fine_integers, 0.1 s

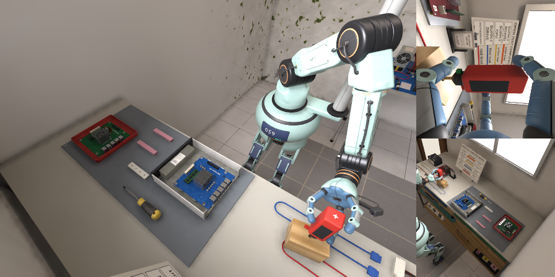R 509 315 158, 100 -3 -9, 6 -50 87, 88, tips 0 -61 147, 55 29 147, -27 17 148. Base. Camera 848 213 703, -54 -44 -72, -61 79 -3
50908,31517,15810,16647,9370,15035,8762,0,-6142,14657,5487,2908,14664,-2726,1662,14802,0,0,0

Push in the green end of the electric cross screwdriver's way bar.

50940,31590,15782,16657,9380,15046,10170,0,-5661,14656,5069,2904,14664,-5477,3122,14449,7,-6,0
